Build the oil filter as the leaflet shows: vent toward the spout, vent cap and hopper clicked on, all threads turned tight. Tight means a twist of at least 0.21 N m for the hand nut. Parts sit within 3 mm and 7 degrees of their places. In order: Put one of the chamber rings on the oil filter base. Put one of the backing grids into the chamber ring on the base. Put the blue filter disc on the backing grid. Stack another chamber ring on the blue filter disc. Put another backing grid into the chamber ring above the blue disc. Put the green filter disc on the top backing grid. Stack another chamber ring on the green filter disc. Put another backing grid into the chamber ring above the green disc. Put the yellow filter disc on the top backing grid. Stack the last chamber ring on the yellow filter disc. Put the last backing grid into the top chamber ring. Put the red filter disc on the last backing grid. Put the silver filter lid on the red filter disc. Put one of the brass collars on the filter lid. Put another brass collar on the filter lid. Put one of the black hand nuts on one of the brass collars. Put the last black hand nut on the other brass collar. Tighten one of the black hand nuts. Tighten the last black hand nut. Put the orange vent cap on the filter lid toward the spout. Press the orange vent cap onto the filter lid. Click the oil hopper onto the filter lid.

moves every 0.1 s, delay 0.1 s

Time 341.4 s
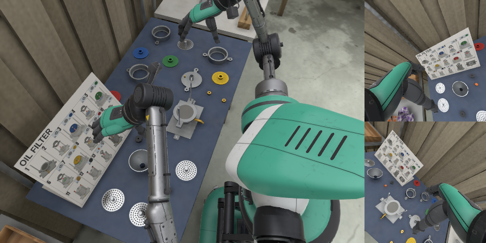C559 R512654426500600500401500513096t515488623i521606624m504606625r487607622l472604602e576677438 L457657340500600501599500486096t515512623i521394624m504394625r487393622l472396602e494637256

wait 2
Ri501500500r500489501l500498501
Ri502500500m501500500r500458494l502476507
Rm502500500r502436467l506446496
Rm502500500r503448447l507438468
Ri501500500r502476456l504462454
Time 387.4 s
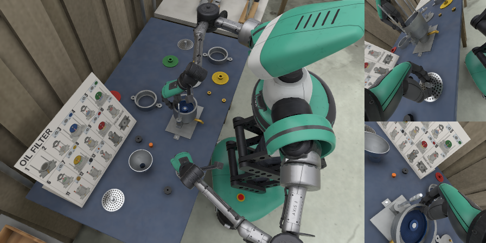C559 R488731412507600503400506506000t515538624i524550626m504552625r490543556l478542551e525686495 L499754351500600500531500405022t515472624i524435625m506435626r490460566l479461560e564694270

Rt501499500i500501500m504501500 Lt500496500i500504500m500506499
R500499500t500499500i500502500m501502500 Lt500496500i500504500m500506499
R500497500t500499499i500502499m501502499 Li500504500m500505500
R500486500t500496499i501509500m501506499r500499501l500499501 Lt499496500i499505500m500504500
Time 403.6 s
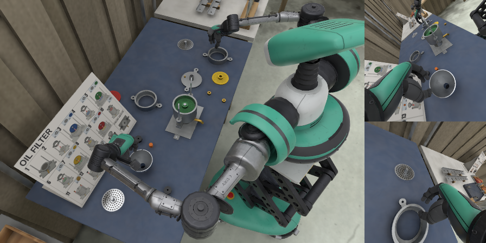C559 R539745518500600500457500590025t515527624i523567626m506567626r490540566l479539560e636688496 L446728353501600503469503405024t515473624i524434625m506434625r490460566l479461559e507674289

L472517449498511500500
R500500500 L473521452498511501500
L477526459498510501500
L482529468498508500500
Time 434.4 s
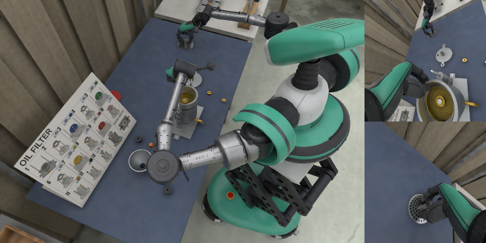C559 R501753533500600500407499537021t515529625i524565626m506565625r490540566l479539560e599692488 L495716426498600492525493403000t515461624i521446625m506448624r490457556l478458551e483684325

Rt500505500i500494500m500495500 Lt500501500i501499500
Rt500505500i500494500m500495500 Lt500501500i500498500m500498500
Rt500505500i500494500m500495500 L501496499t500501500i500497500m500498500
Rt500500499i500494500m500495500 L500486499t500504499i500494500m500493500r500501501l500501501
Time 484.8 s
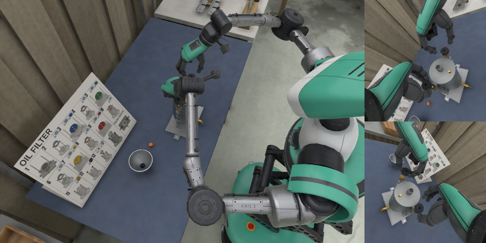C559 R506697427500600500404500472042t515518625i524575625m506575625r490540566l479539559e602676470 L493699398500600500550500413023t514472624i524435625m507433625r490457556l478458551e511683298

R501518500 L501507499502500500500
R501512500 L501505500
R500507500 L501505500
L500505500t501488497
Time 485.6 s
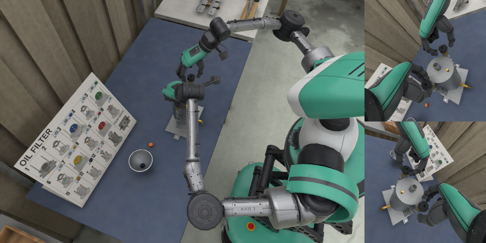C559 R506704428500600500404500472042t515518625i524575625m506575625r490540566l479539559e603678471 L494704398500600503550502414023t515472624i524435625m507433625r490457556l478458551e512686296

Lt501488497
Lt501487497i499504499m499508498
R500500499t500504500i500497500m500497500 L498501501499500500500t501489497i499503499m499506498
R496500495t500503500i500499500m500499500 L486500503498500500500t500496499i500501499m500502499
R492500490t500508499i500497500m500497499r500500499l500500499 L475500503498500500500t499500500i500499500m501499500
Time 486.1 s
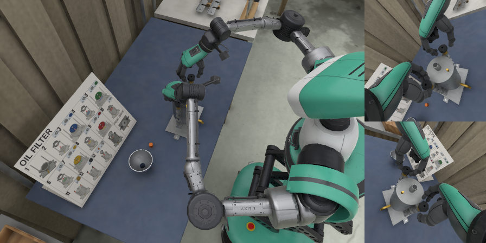C559 R506704427500600500404500472039t515519625i524574625m506574625r490540566l479539559e603678471 L493704398500600502550502413024t515474624i524436625m506434625r490457556l478458551e512686296

R491500486t500501500i500499500m501500500r500499500l500500501 L485500488t498498500i500498501m501496501
R495501486t500505499i500497500m500497500r500500499l500500499 L506501477t499497499i500496501m500495501e502500476
R514500494t501512498i499495499m500495499r500500497l500501498 L515500485t500501499i500497500r500501502l500501501
R530498504t501517496i499494498m500493498l501500497 L514500502499500500500t500502500i500501499r500502502l500501502
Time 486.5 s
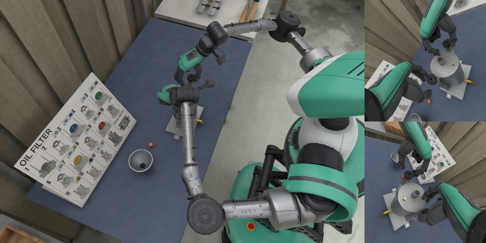C559 R504705422501600500404500472035t515521624i524571625m506572625r490540565l479539559e599678469 L490704393499600501550501414031t515474624i524426626m507431625r490457556l478458551e512686293

R521499512t501513497i499494499m500494498r500500497l501501497 L516500511i500508498r500501502
R501499515t499493502i501503501m500501501r500500502l500500502 L519500511i500510498r500500502
R493500518t499489503r500500502l500500502 L519500506i500512498l501500501
R495501520i501504501m498495500 L519500505i499511499m501505499
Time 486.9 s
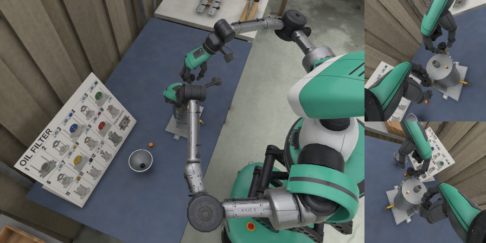C559 R509704426500600500404500471026t516530623i523568625m508575626r490540564l479540557e606678472 L495705396499600500551501414036t514476624i525427625m506424626r490458559l478459553e512685295

R502500519m499494499r500500502l500500501 L506499516i499508499m501510498
R502500518m499494499 L491499526i500501500m500512497
R486501509i498492499 L486499515i500496501l500500501
R472501497i497488499m500499500 L488500498i500495501m499499500r500501503l500501502
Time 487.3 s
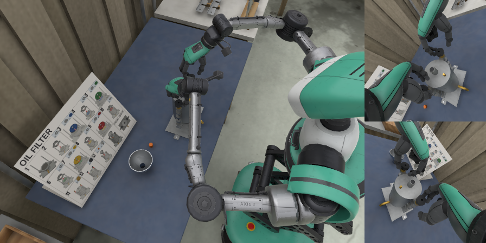C559 R508704433500600500404500472035t515523625i525578626m506569625r490540566l478539559e607679472 L496705403500600500550500413028t515477624i524435624m507432624r490458560l478459554e512685301

R482500488m501502500 L486500489i500496501
R500499485i500499500e497496499 L483500488m500497501
R507499484i501502500e503496501 L481500492t492496499l501500501
R504500483t504503500 L482500495t491491499
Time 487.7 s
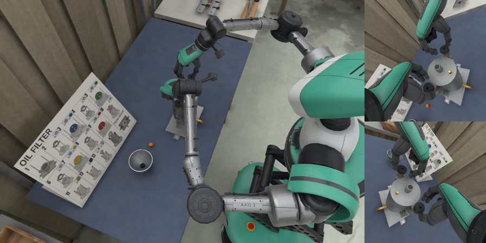C559 R503704429500600500404500472034t511520625i523568625m507570625r490540566l478539559e601678470 L491705400500600500550500413038t520484625i524431625m506430625r490459562l478460556e512685300

R499500481t505505499 L494500484t493489498
R499500482t506508499 L510500474t497489498
R514499491t504510499 L516500484t501498500r500501501l500500502e501499483
R529499504t502508499 L514500503t503502501i500501500r500500502
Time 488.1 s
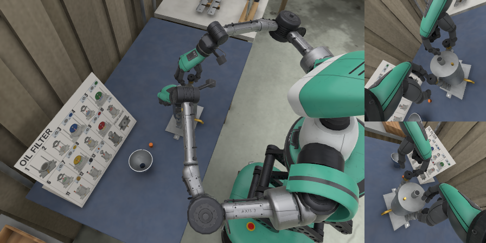C559 R504705422500600500404500472033t516522624i524570625m507570625r490540566l478539559e599678469 L490705393499600500551501414031t512473623i524425626m507430625r490459563l479460556e512686293

R520499513t499501500 L516500512i500507499r500500502
R501499515t498498500 L519500512t502502500i500509498r500500501
R493500517m498495499 L519500506i500510498
R495501517m498492498 L518500504i499509498
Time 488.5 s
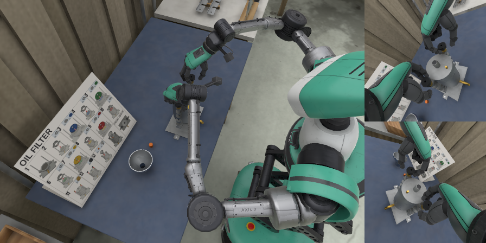C559 R509704426500600500404500472033t516525624i524570625m508577627r490540566l478539559e606678472 L495705396499600500551500414035t515476624i524427625m506424626r490459564l478460558e512685294

R501500518m498491498 L506499516i500506499m500509498
R502500518m499492498 L492499526i500500501m500511498
R486501510i498492499 L486499516i500497501
R472501498i497488499m500499500 L488500498i500496501m500500501r500500501l500500501
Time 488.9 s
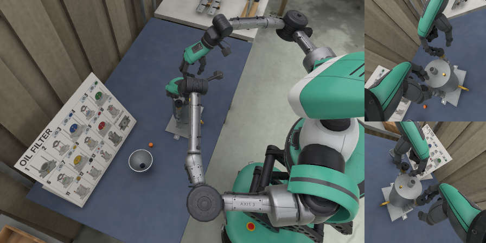C559 R508704433500600500404500472034t515524624i525578626m506567624r490540566l478539559e607679472 L495705403500600500550500413029t516477624i524433625m506431625r490459564l478460558e512685301

R481500487m501503501e482496494 L487500488
R499499484i500499500 L484500488t495498500m500498500
R507499484i501502500 L481500493t491497500
R505499482t506502500m500501500 L481500495t490493499m500499500
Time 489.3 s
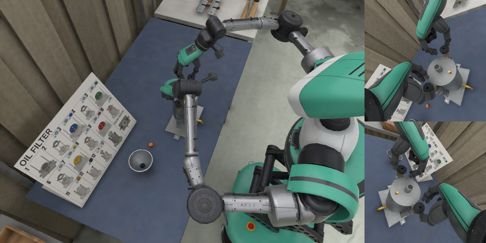C559 R503705429500600500404500472033t510521624i523568625m506569625r490540566l478539559e601678470 L491704400500600500550500413038t521484625i524430625m506430625r490459565l478460559e511685300

R499500481t507504500m500501500 L494501484t493489499e501499483
R498500481t507507500 L510500473t497490499
R514499491t505509500 L516499484t502498500
R529499504t502508500 L514500503t503502500
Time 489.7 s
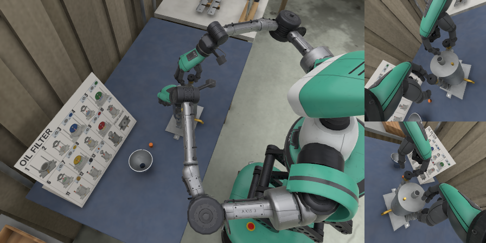C559 R504705422500600500404500472033t517522625i524570625m506570625r490540566l478539559e599677469 L490704393499600500551501414032t511474624i524425626m506430625r490459565l478460559e512685293

R520499513t499501500 L516501513i500507499
R501500515t497498500 L519500512t502502500i501509499
R493500517m499495499 L519500506i500510499
R495501518m498492498 L518500504i499509499
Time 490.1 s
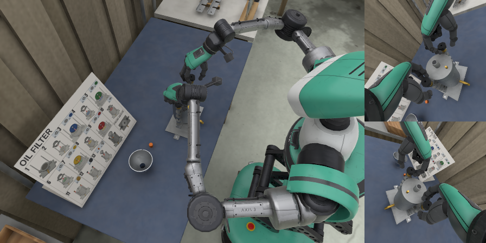C559 R509705426500600500404500472034t516524625i524570625m508577626r490540566l478539559e606678472 L495705396499600500551500414036t515477624i524427626m506424627r490459565l478460559e512685294

R501500519m498491498 L506500516i499506499m500509498
R502500518m499492498 L492499527i500500499m500512497
R486501509i498492499 L486499516i500497500m500506498
R472501497i497488499m501500500 L488500498i500496501m501500500
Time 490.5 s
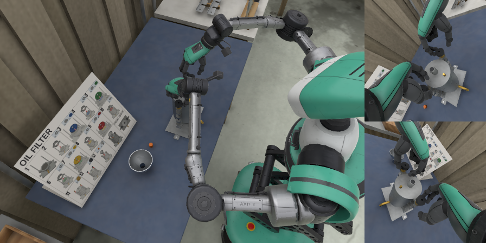C559 R508704433500600500404500472034t515524625i525578626m506567624r490540566l478539559e607679472 L495705403500600500550500413029t515477624i523433624m506432625r490459565l478460559e512685301

R481500487i499493499m501503501 L487500488m500498501
R499499485i500499500 L484500488t495498500
R507499484i501502500 L481500493t491497500
R505500482t506502500m500501500e500496500 L482500495t490492499m500499500
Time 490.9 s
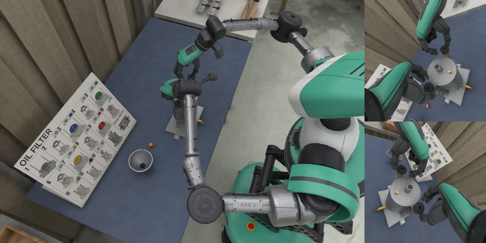C559 R503705429500600500404500472033t510521625i523568625m507570625r490540566l478539559e601679470 L491705400500600500550500413039t520484625i523430626m506430625r490459565l478460559e512685299

R499500480 L495501484t493489498
R499500482t507507499 L510501473t497490498e501501472
R514499491t505509499 L515500484t502498500
R529499504t503508499 L513499503t503502501
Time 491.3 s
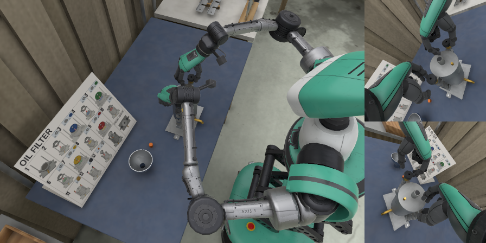C559 R504705422500600500404500472033t516522624i524570625m507570625r490540566l478539559e599678470 L490705393499600500551501414031t511474624i524425626m506430625r490459565l478460559e512686293

R520499513t499501500 L516500513
R501500515t497498500 L519500512t502502500i501508498
R493500517 L520500506i501510498
R495500518m498492498 L519500505i500509498
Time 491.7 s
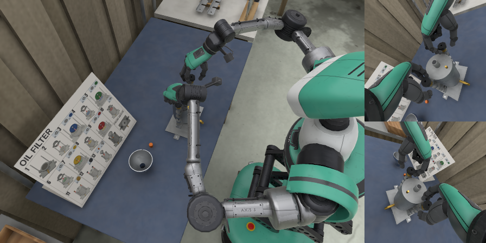C559 R509705426500600500404500472034t516524624i524570625m508577626r490540566l478539559e606678472 L495705396499600500551500414036t515476624i524426626m506424626r490459565l478460559e512685294

R501500519m498491498 L506500516i500506499m500509498
R501500518i499497500m499492499 L491499526i500500501m500512497
R486501509i498492499m499494499 L486499516i500497501m500506499
R472501497i497488499m500499500e474496491 L488500498m500500501
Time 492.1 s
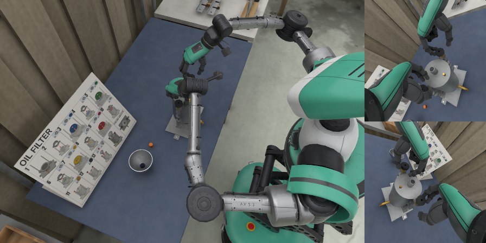C559 R508704433500600500404500472034t515523624i525578626m506568625r490540566l478539559e607679472 L495705403500600500550500413030t516478624i524433625m506432624r490459565l478460559e511685301

R481501488m500503500 L487500488i500498500m500498501
R499499484i500499500m501504501 L484500488t495498500
R507500483i501502500 L481500493t492495500m500499500
R505500482t506502500 L482500495t491492499
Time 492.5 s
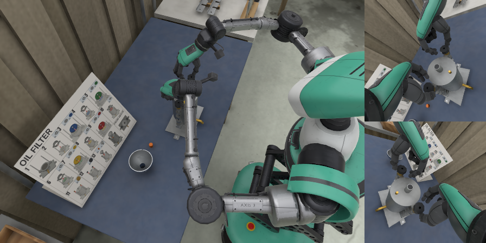C559 R503705429500600500404500472034t509520624i523568625m506570625r490540566l478539559e601678470 L491705400500600500550500413039t520484625i524430625m506430625r490459565l478460559e512685299

R500500481t508505500 L495501484t493488498
R499500482t508507500 L510500474t497490498
R514499491t505509500 L515500484t501498500r500500501
R528499504 L514500503t503502501
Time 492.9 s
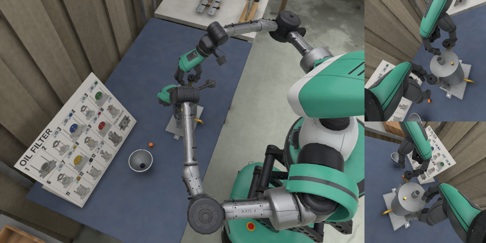C559 R504705422500600500404500472033t517522624i524570625m506570625r490540566l478539559e599678470 L490705393499600500550501414031t511473623i524425626m506430625r490459565l478460559e512686293

R520499513t498501500 L516500512i500507499e499496509
R502499514t497498500 L518500512t502502500i500508499
R495500510m499494499 L512500506i500510499
Rm498491498 Li499509499
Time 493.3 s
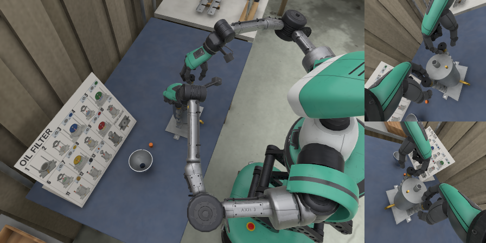C559 R509705426500600500404500472034t516524624i524570625m508577627r490540566l478539559e606678472 L495705396499600500551500414035t514476624i524427626m506425626r490459566l478460559e512685294

Rm498491498 Lm501506499
Rm499491497 Li499506499m501507498
Rm499489497 Lm501508498
Lm500509498
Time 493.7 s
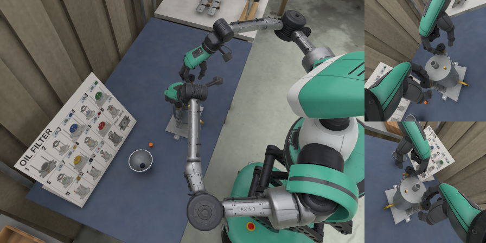C559 R509705426500600500404500472034t515523624i524570625m506576626r490540566l478539559e606679472 L495705397499600500550500414034t515476624i524430626m506425626r490459566l478460559e512685295

R502500502m499488496 L504499499m500509498
R501500508m499487496 L511498498m500510497
R501499514m500486496 L518498499m500511497
R503499518 L509498512m500514496
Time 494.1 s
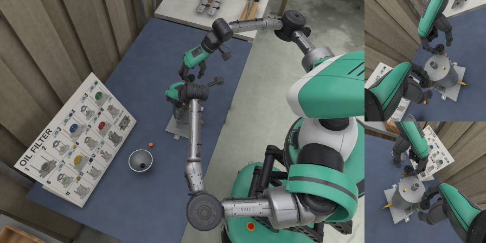C559 R508705428500600500404500472034t515523624i524572625m506573626r490540566l478539559e606679472 L497705397499600500550501414034t515476624i524432625m507422627r490459566l478460559e512685295

R505499518m500489497 L494498525i500498500m499517495
R490500509i498491499e493497498 L487498517i500496500m499512496
R473501498i498487499m500501500 L489500499m500498501
R480500488i499491499m500507502 L488500489i500497501m500493503
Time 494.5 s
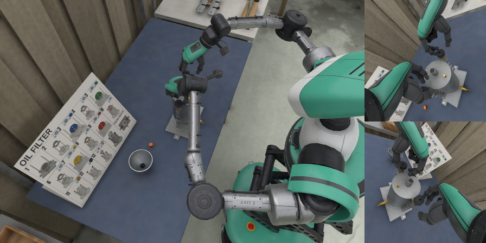C559 R505705433500600500404500472028t515523624i524572625m506561622r490540566l478539559e606679472 L495704403500600499550500413027t515477624i523432625m506438622r490459566l478460559e512685302

R498499484i500499500m501508503 L485500488m500492503
R507499484i500502500m500506502 L482500493t495499500
R506499483 L482500496t494495500
R500500482t506503500 L494500486t494493499m500499500
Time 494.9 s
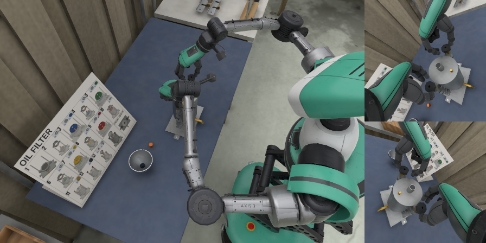C559 R504705427500600500404500472034t511520625i523569625m506569625r490540566l478539559e602678470 L490705399500600500550500413038t517483625i523429626m506430625r490459566l478460559e511685299

R498500482t506505499m500501500 L509500474t497491499e502500472
R512499490t505507499 L515500482t500497500
R528498502t502508499 L514500501t502500500
R522500512t499502500 L516500512t502502500i500509498
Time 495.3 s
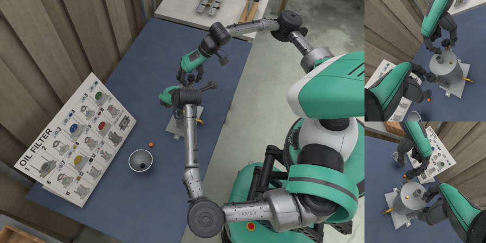C559 R507705422500600500404500472031t517524624i523570625m506570625r490540566l478539559e601678470 L491705392499600501551501414035t513475624i523421627m506430625r490459566l478460559e512685291

R503500515t498499500 L519500512i501512498
R494500517m499493498 L521500507i501514498
R495500518m499490498 L521500504i500513498m501506499
R501499519m499490498 L508500514m501511498
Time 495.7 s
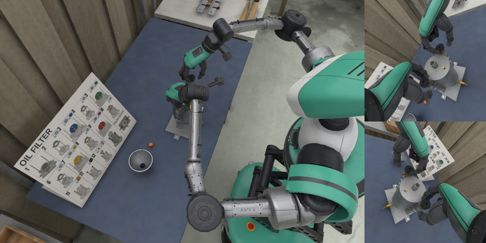C559 R509705428500600499404500472035t515524624i524572626m507576626r490540566l478539559e606679472 L497705397499600500551501414036t515477624i524431625m506420627r490459566l478460559e512685295

R503499519m499491498 L492500526i500499500m500514497
R489501510i498490499 L486499518i500495501m500510497
R473501498i498486499m500499500e475496492 L489499500m500501500
R480500488i499490499m501503501 L488499489i500497501m500497501
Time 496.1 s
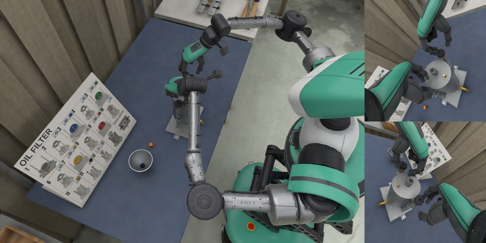C559 R506705433500600499404500472030t515524624i524572626m506566624r490540566l478539559e606679472 L495705403500600499550499413030t516477624i524432625m507434624r490459566l478460559e512685301

R498499485i500499500m501504501 L485500488
R507499484i501502500 L482500493t495498500
R505499483i501503500 L482500496t494495499
R500500482t505503500i500502500 L494500486t494492499
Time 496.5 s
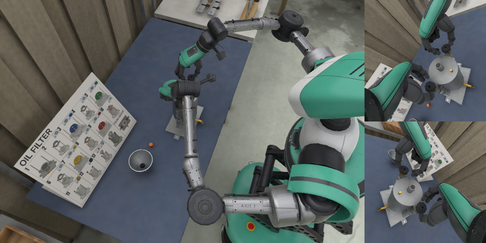C559 R504705427500600500404500472034t511520624i524569625m507570625r490540566l478539559e602678470 L490705399500600500550500413038t517483625i524430626m506430625r490459566l478460559e512685299

R498500481t506505500 L510500474t496491499e502501472
R512499490t505507500i500501500 L516500482t500497500
R528498502t503507500 L514500501t502501500
R522500512t499501500 L516501512i499510498
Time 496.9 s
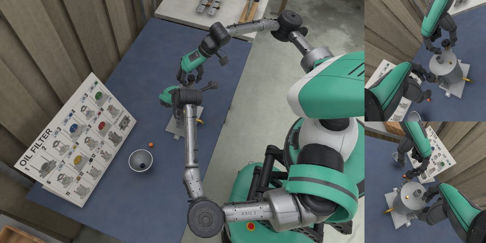C559 R507705422500600500404500472031t517524624i524570625m507570625r490540566l478539559e601678470 L491705392499600501551501414035t513475624i524420626m506430625r490459566l478460559e512685291

R503500515t498499500 L519500512i500513498
R493500517m499493499 L520500506i500514498
R495500518m498490498 L520501504i499513498m501507499
R501500518m498490498 L508500514m501512498
